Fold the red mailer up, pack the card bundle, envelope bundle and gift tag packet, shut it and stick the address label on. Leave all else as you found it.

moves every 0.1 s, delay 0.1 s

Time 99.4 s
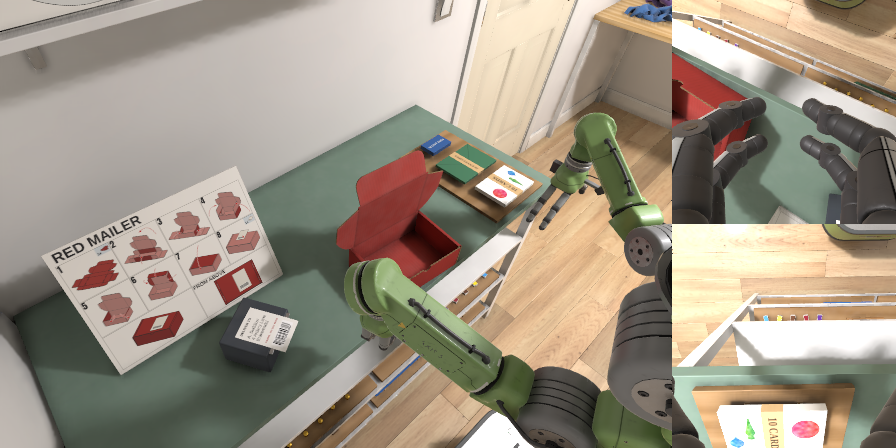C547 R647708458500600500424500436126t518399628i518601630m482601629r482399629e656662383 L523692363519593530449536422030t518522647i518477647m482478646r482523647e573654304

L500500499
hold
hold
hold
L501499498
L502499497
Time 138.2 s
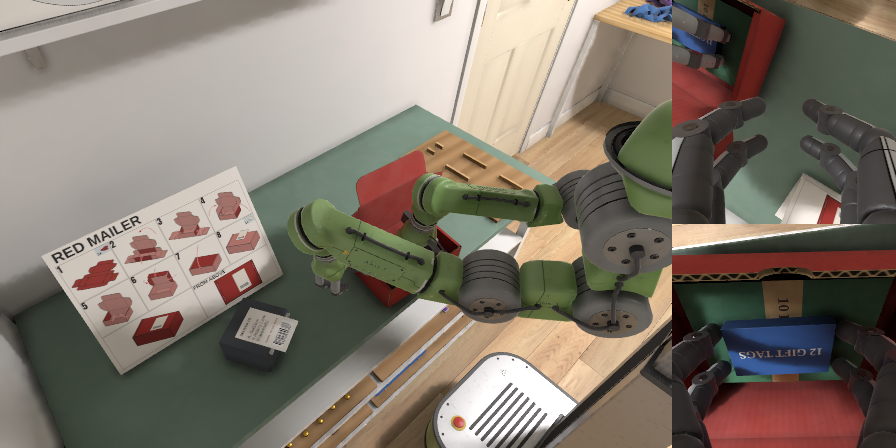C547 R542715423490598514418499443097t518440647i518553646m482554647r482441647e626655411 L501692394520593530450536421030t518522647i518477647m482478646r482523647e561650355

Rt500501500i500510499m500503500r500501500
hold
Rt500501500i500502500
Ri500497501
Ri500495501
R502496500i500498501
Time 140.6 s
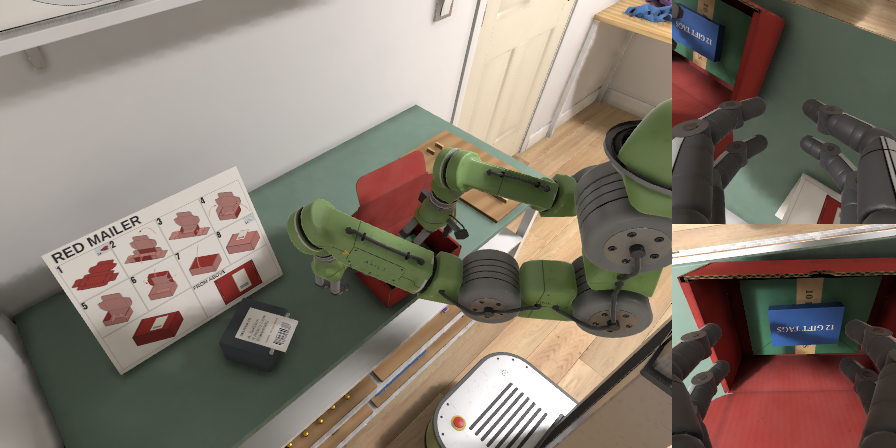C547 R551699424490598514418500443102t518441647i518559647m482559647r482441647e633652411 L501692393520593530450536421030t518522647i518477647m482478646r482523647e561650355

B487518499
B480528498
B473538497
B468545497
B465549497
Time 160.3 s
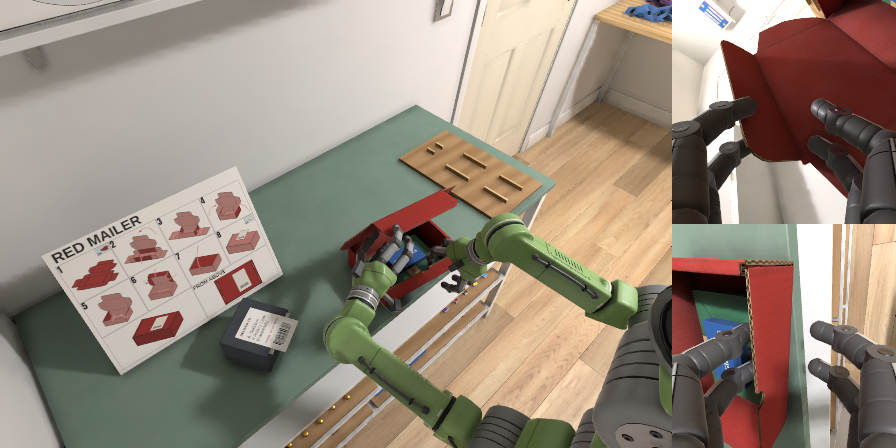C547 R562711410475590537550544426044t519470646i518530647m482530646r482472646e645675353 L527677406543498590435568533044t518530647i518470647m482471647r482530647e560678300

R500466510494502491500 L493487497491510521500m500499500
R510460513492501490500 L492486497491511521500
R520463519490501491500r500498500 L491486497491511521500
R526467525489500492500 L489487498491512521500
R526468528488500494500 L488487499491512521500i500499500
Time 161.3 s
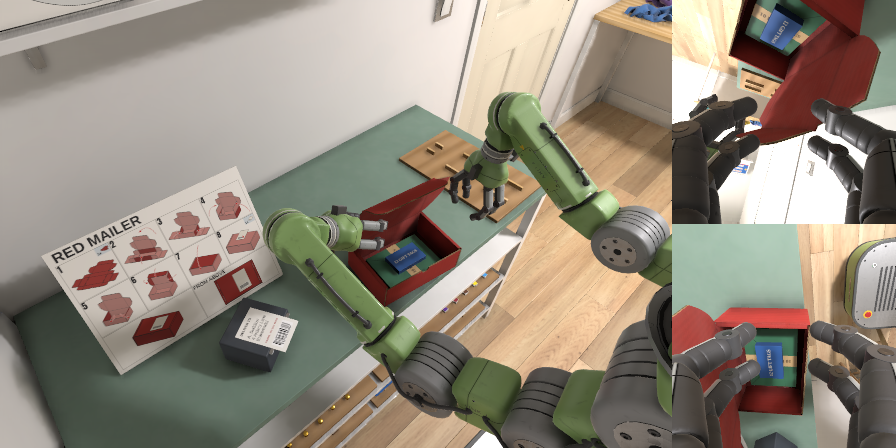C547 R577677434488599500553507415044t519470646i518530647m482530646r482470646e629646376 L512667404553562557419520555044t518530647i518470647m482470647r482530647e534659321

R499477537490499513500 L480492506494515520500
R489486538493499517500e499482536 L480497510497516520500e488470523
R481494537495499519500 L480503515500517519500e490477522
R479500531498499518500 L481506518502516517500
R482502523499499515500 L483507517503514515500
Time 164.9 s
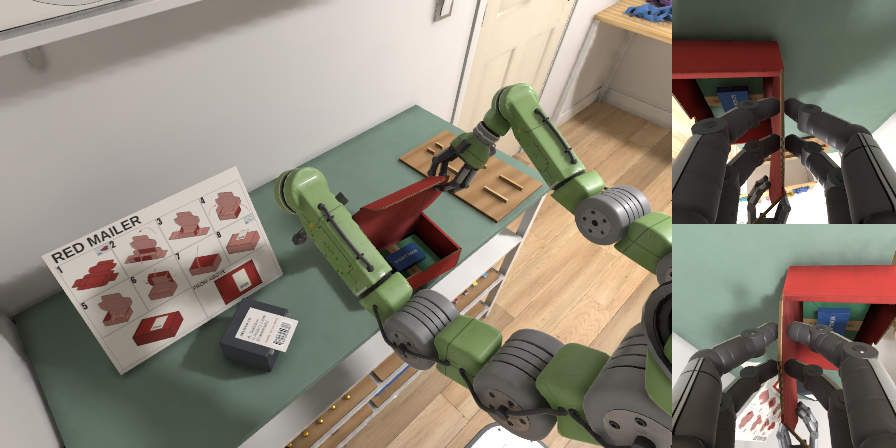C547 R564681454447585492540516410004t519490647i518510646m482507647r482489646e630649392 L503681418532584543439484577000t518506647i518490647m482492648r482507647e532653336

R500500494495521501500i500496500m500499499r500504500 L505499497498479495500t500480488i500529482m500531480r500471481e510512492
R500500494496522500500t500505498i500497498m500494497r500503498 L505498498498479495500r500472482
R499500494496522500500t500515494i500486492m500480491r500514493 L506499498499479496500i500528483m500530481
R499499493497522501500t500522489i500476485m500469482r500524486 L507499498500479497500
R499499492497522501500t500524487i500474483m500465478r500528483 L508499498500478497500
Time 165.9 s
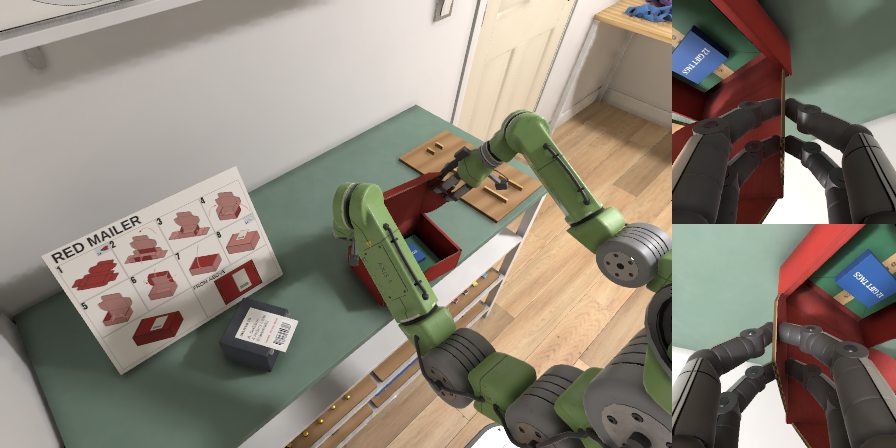C547 R563682449452584525460504408000t519489646i518502644m482506647r482493646e635656374 L509681416500584555400496507000t518505645i518492646m482493646r482506646e547666326

R496500491500522502500 L509499500502478499500
R495500491500522502500 L509500500502479499500
R495500491500522503500 L510500501503479499500
R495500492500522503500 L510500501503478500500
R496501491502521504500 L510501500505479500500
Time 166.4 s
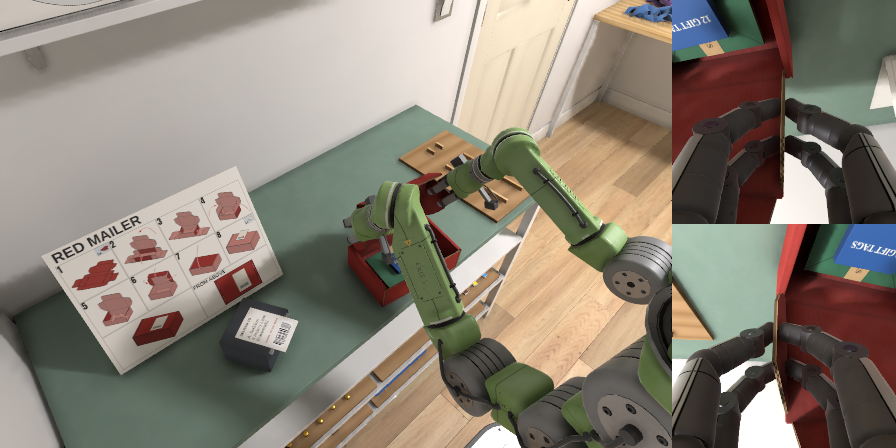C547 R560682445463582543426502433000t519489646i518502644m482506647r482493646e635657367 L512682416479582553406499466000t518505645i518492646m482493646r482506646e556670324

R497503490504520505500 L511503499507480501500
R501507487508514508500 L511506494511486504500
R506510485514507510500 L511510488515493508500
R509513483517501511500 L511513484517499511500
R510515484519498511500 L510515483518502513500
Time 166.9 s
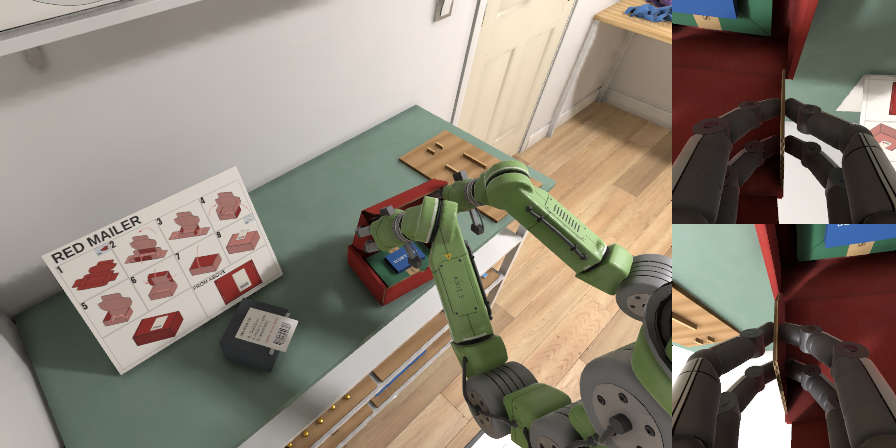C547 R560684440469571563410498457000t519489646i518502644m482505647r482493646e640662358 L517684414459571557420503440000t518505645i518492646m482493646r482506646e565676315

R510517486520497511500 L509516485519503513500
R510518488520497511500 L507518487518503514500
R508519489519498510500 L506518488517502513500
R507518491517498509500 L506517490516502512500
R504512493511498506500 L504511493511501508500
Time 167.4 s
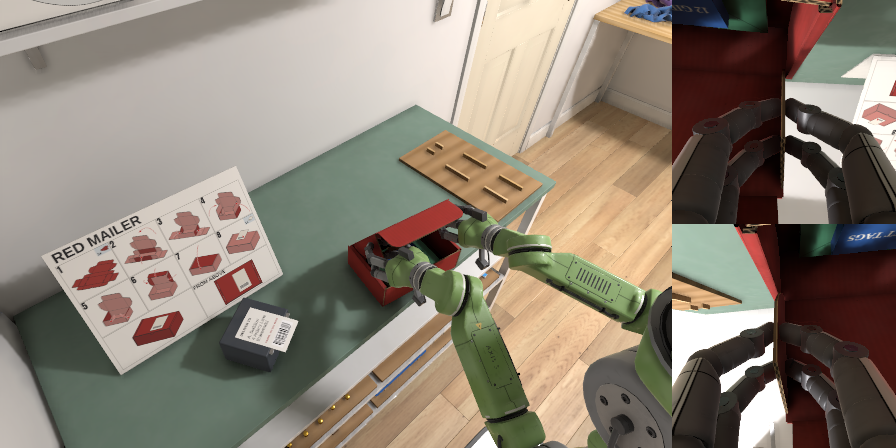C547 R565692434455538581412496453000t519490646i518502644m482506647r482493646e659672345 L521692407449539577418504443000t518505645i518492646m482493646r482506646e574684287

hold
L501501499
hold
hold
Rt500512494i500485492m500481490r500517491
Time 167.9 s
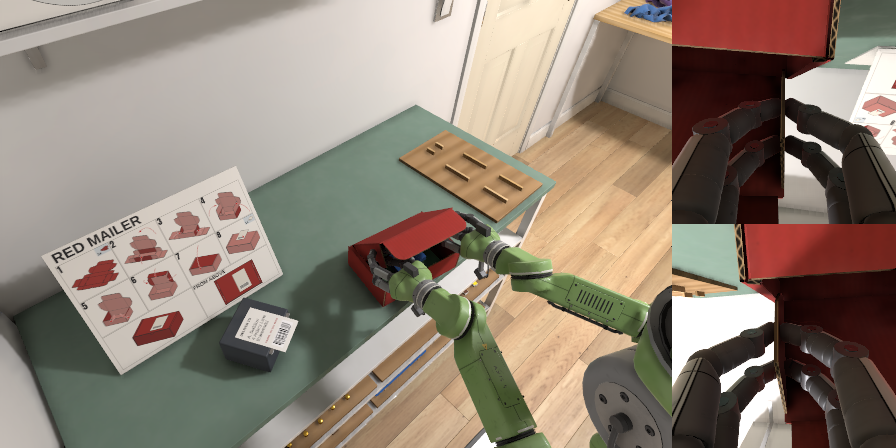C547 R565694432452528583413497451000t519489646i518502644m482505647r482492646e663674343 L522695406448528581417504445000t518505645i518492646m482493646r482506646e576684282

Rt500501499i500498499m500498499r500502499
Rt500499500i500501500m500501500r500499500
Rt500499500i500501500m500502500r500499500
Rt500499500i500502500m500502500r500499500
Rt500498500i500502500m500502500r500499500
Rt500492500i500513501m500511500r500492500
Rt500486500i500518502m500516500r500486500
Rt500483500i500522501m500520499r500482500
Rt500490500i500515501r500487500 Lt500480488i500527484r500473483
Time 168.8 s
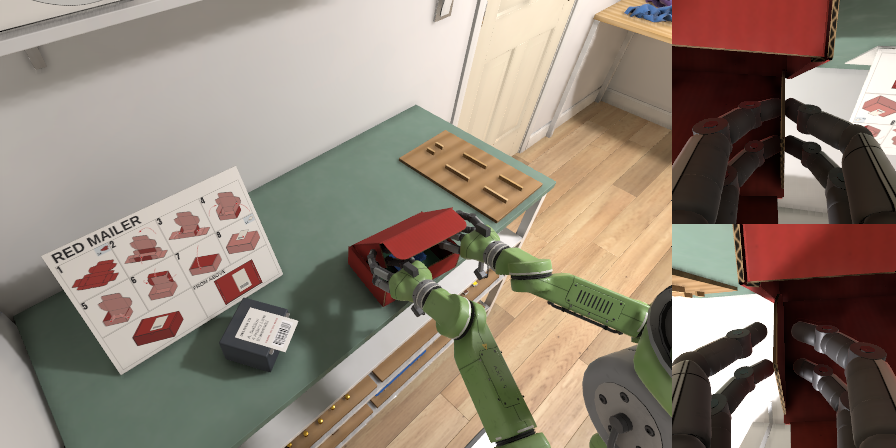C547 R565695432452528583413497451026t519476647i518518646m482519647r482480646e663674343 L522695406448528581417504445000t518505645i518492646m482493646r482506646e576684282

Rt500497500i500509500m500508500
hold
hold
hold
R503498495
R509495487
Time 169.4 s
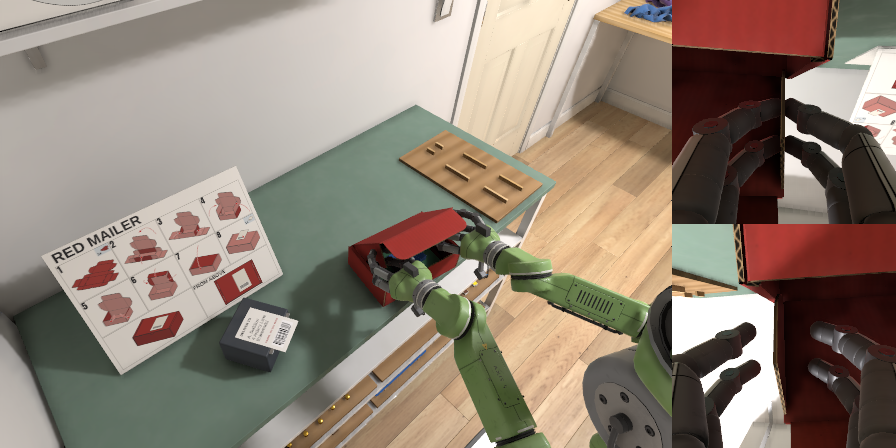C547 R565695432452528583413497451044t519470647i518530646m482530647r482470646e663674343 L522695406448528581417504445000t518505645i518492646m482493646r482506646e576684282

R516493482500501500500
R524492483500504500500
R530491491500505498500
R533489503499505494500
R529487510498502490500
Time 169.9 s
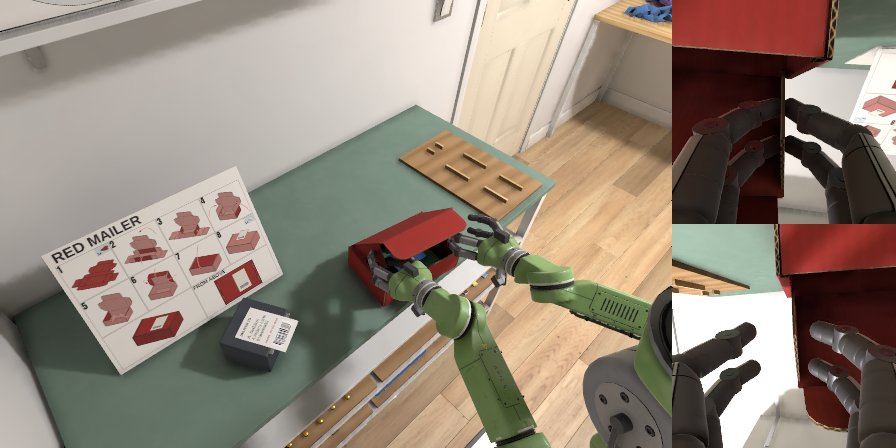C547 R575691425456529585411498455044t519470647i518530646m482530647r482470646e673671340 L522695406448528581417504445000t518505645i518492646m482493646r482506646e576684282

R519485509496496485500e499490488
R508483505495490482500e492495492
R503482503495488481500e486499498
R501483502495487481500e482503503
R500483502495487482500e478504509
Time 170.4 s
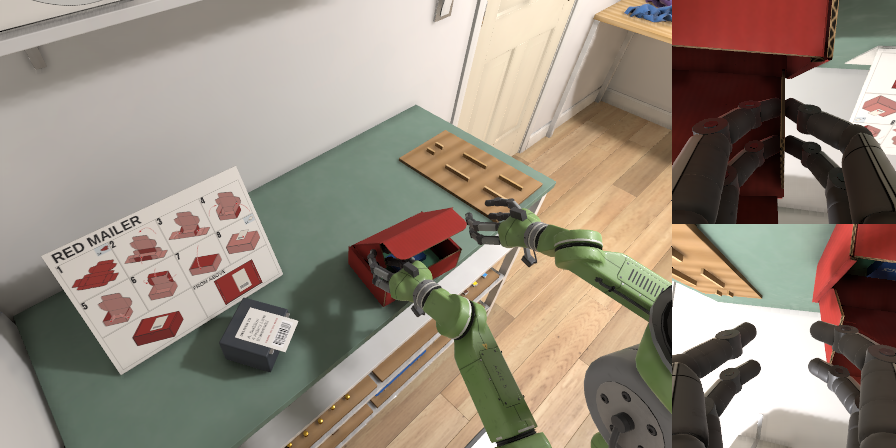C547 R584684429459547578418518446044t519470647i518530646m482530647r482470646e672667335 L522695406448528581417504445000t518505645i518492646m482493646r482506646e576684282

R500483501495487482500e476501513
R499483501495487482500e475495517 Le500499500
R497484500495487482500
R495485499495486482500
R494485498495486482500
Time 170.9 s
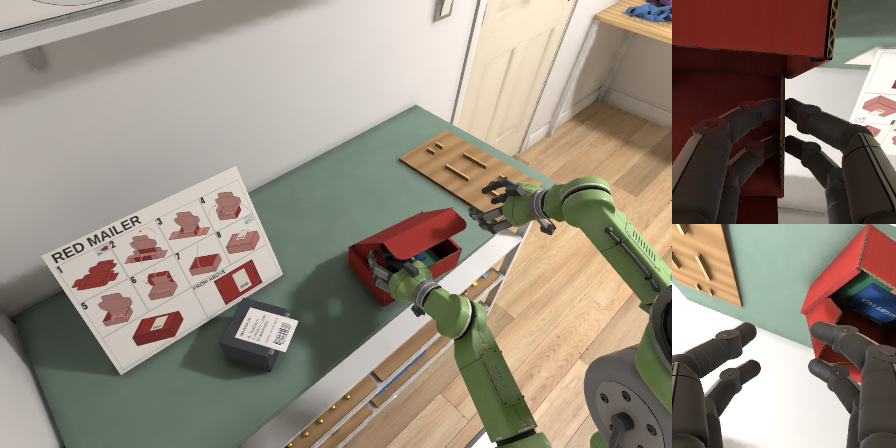C547 R584675429460567562444536426044t519470647i518530646m482530647r482470646e659666342 L522695406448528580417504445000t518505645i518492646m482493646r482506646e576684282

R492486497496486482500 Li500527485m500531480
R487487495497485483500
R482489493497484484500
R476491489498483485500
R469494485500482486500
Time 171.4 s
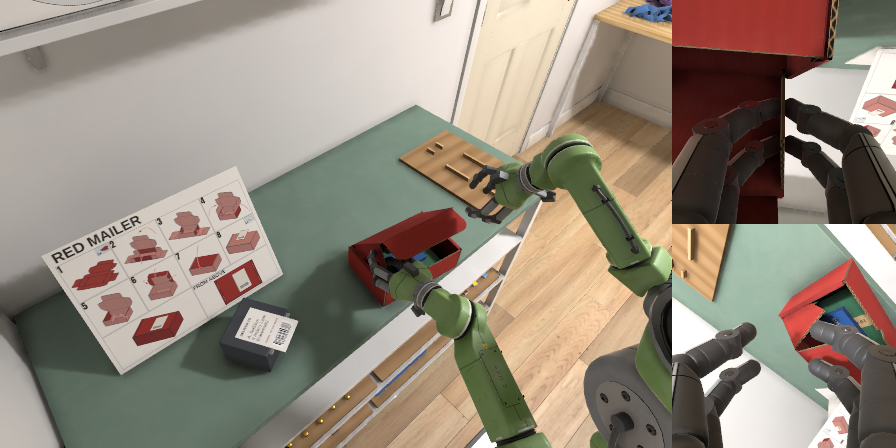C547 R578669427470583547481543412044t519470647i518530646m482530647r482470646e646659355 L522695406448528580417504445000t518505645i518492646m482493646r482506646e576684282

R464496483500481487500
R463496482500481488500
R462496481500481489500
R462496481500481489500
R466500483500482490500
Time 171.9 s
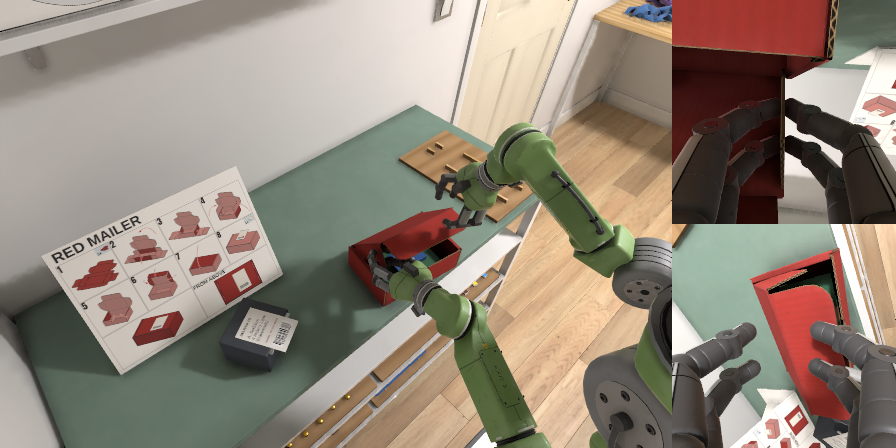C547 R558667418477590537523542412044t519470647i518530646m482530647r482470646e630651362 L522695406448528580417504445000t518505645i518492646m482493646r482506646e576684282

R473508487500486492500
R482515490500491495500
R493516495500495498500
R500512498
R501506500
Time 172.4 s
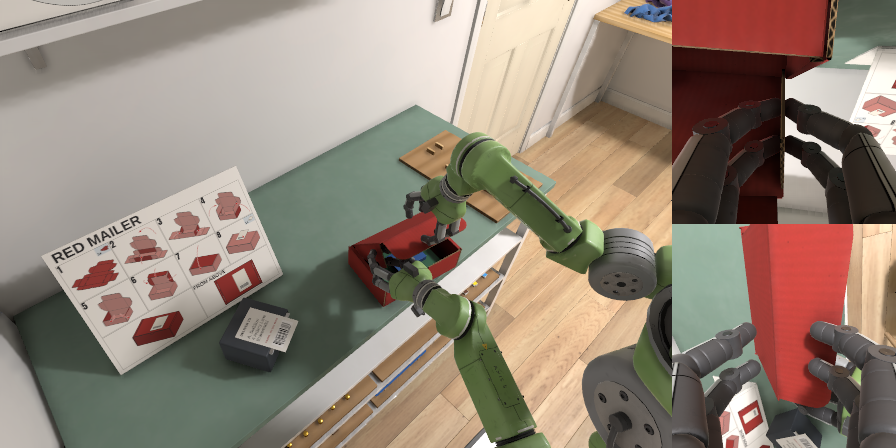C547 R545672412482593532548537420044t519470647i518530646m482530647r482470646e620648364 L522695406448528581417504445000t518505645i518492646m482493646r482506646e576684282

R501501500
hold
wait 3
R502499500
Rm500501499
Rm500501500
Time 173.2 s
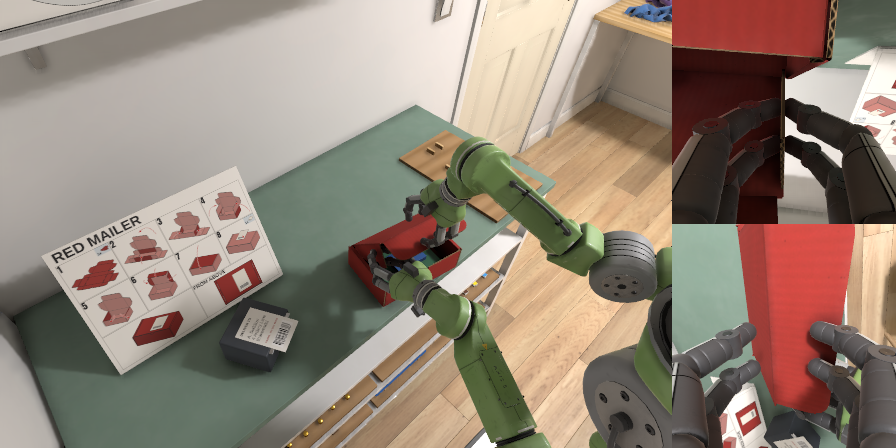C547 R546674412481593532548537420044t519470647i518530646m482530647r482470646e620649363 L522695406448528581417504445000t518505645i518492646m482493646r482506646e576684282

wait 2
Lt500488494i500515493m500519490r500484492
Lt500499499i500502499m500502499r500498499
Lt500501500i500499500m500499500r500501500
Lt500501500i500499500m500499500r500501500
Lt500501500i500498500m500499500r500501500
Lt500502500i500497500m500498500r500502500
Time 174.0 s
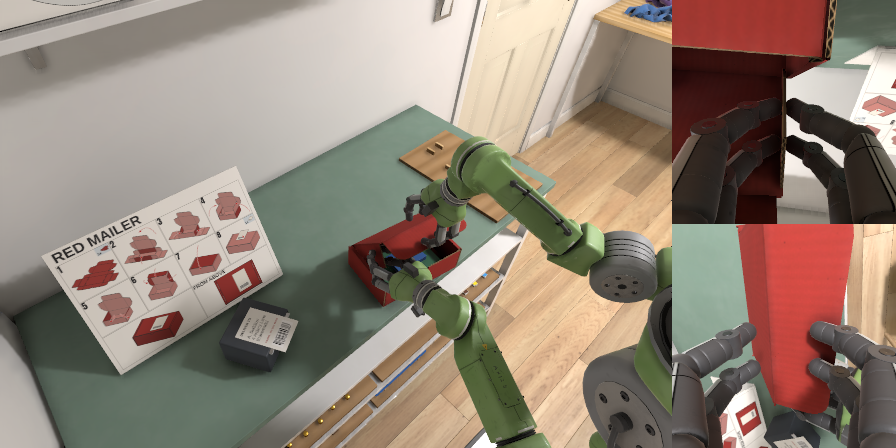C547 R546673412481593532548537420044t519470647i518530646m482530647r482470646e620649363 L521695406448528581417504445001t518508646i518491646m482491647r482508646e576684282

Rm500499500 Lt500508500i500492500m500492500r500509500
Lt500516500i500487501m500487500r500515500
Lt500523499i500483501m500483500r500518500
Lt500520499i500481500m500482500r500519500
Lt500514500i500483500m500483500r500517500
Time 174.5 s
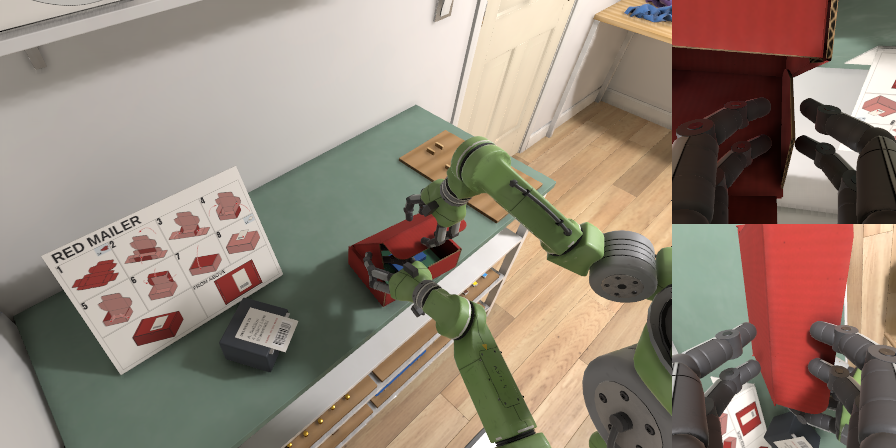C547 R546673412481593532548537420044t519470647i518530646m482530647r482470646e620649363 L521695406448528581417504445031t518525646i518478647m482479647r482521646e576684282

Lt500506501i500489500
Rm500501500
hold
hold
hold
L503498495
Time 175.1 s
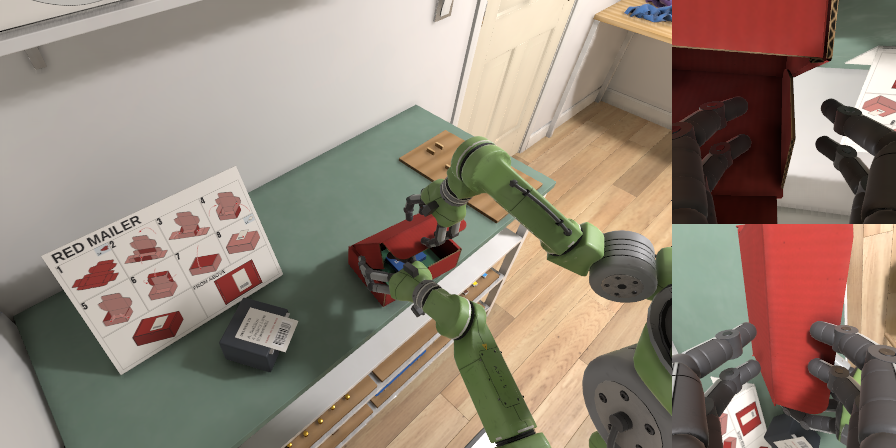C547 R546673412481593532548537420044t519470647i518530646m482530647r482470646e621649363 L521695406448528581417504445060t518538647i518462647m482462647r482538646e576684282

L509495487500501500500
L511493479500500500500
L507492472500498500500
L494493471499496500500
L475495475497493500500
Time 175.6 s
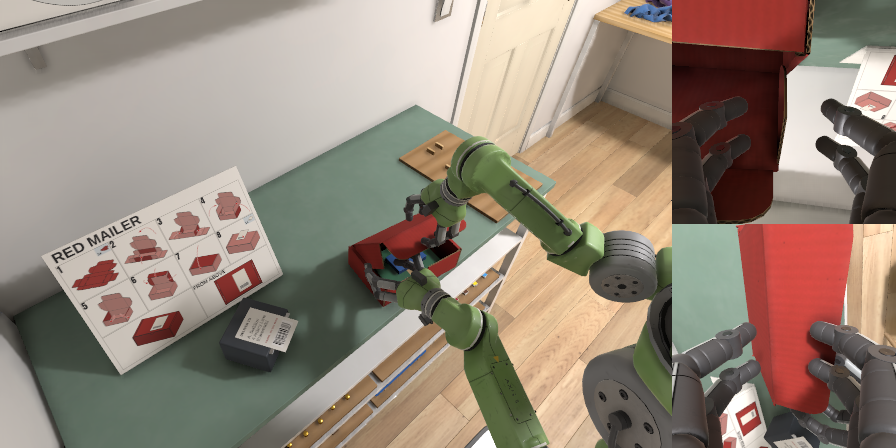C547 R546673412481593532548537420044t519470647i518530646m482530647r482470646e621649363 L524692397447528580417504444060t518538647i518462647m482462647r482538646e578683273

L464497485492494498500
L467498499485501496500
L473496510481507495500
L479495515480510494500e475502547
L482495516481510493500e469498549
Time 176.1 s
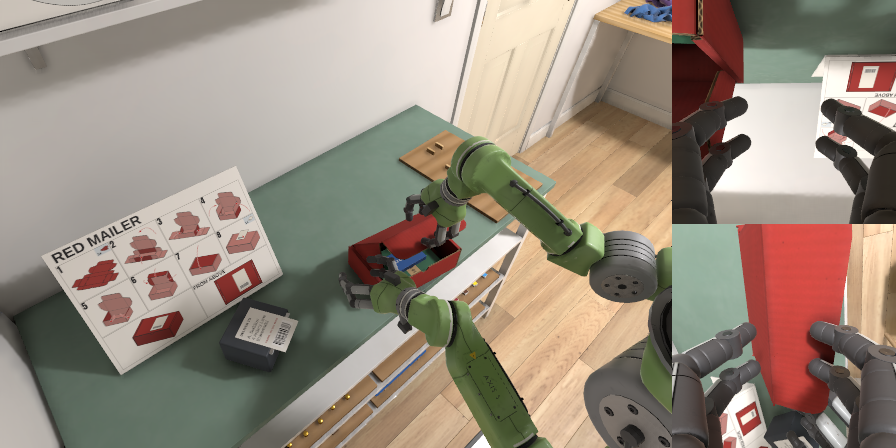C547 R546673412481593532548537420044t519470647i518530646m482530647r482470646e620649364 L509691393448546572418496443060t518538647i518462647m482462647r482538646e577683282

L482496517481510492500e464493552
L482497521481511491500
L482498526482512490500
L485501533486511487500
L491504540492510484500
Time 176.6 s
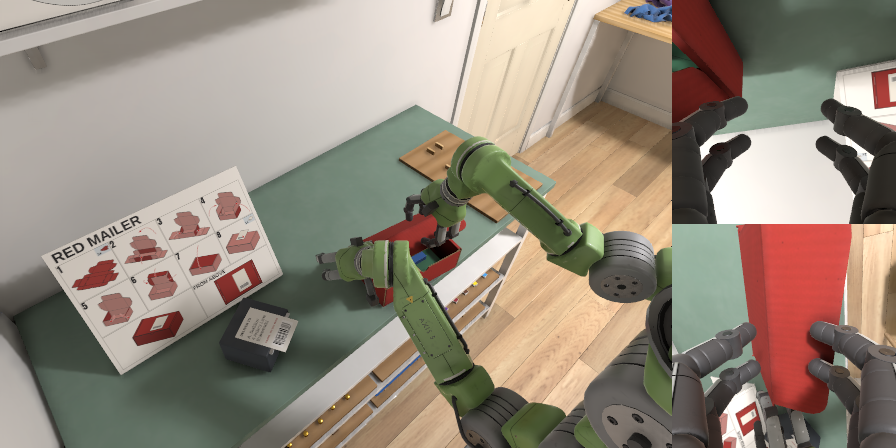C547 R546673412481593532548537420044t519470647i518530646m482530646r482470646e620650363 L499691404471575560407492464060t518538647i518462647m482462647r482538646e558677310

L496507545498508482500
L499509547502506481500
L504511545503505483500
L512516541503503486500
L521521533503502490500
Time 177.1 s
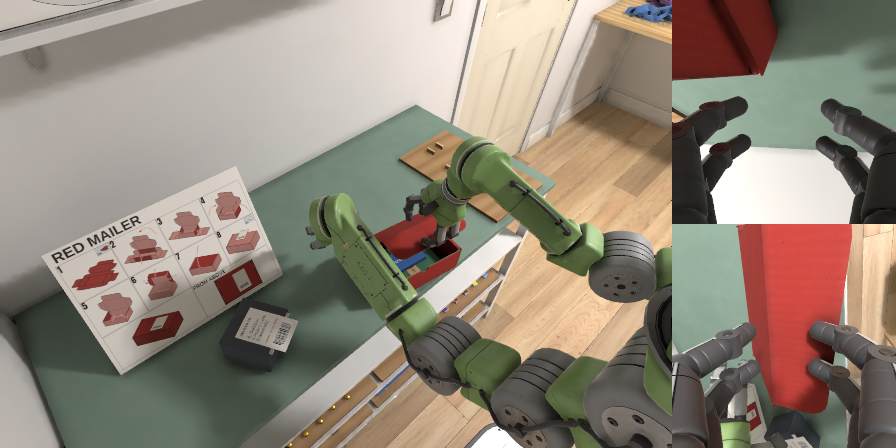C547 R546673412481593532548537420044t519470647i518530646m482530646r482470646e621650363 L498696428505582557405522478060t518538647i518462647m482462647r482538646e540662333

L529525524
L528523512
L521517501
L512510495
hold
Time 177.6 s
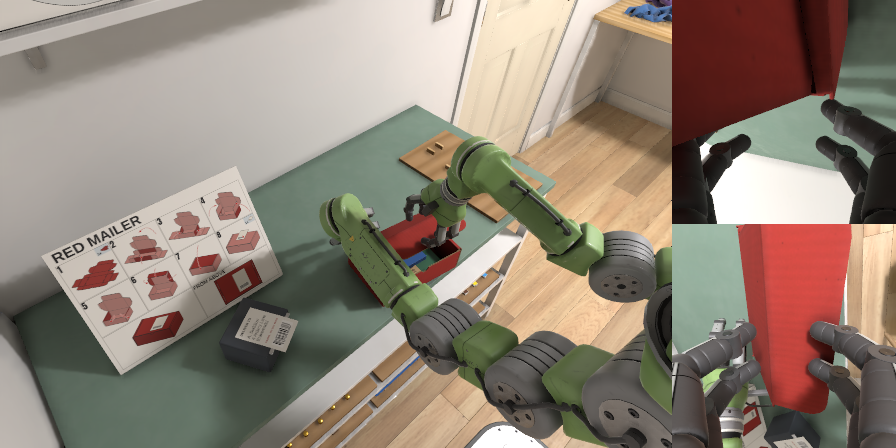C547 R546673412481593532548537420044t519470647i518530646m482530646r482470646e621650363 L510707439514580559407530481060t518538647i518462647m482462647r482538646e543661337

hold
L501502499
hold
R501502499 L501500499500500500500
R501509497501501501500
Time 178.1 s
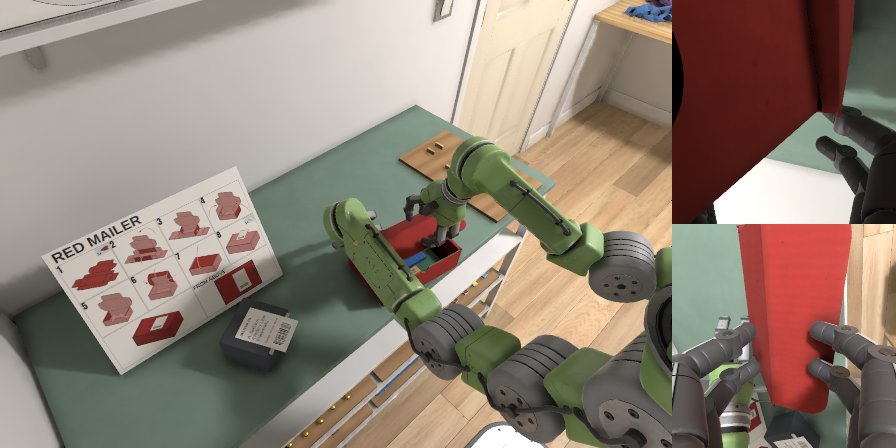C547 R546673412481593532548537420044t519470647i518530646m482530646r482470646e621649363 L511708439514579559407531481061t518538647i518461647m482462647r482538646e544662336

R501515497
R501517499 Li500501499
R500517501
R499517503
R498516504 L501500499
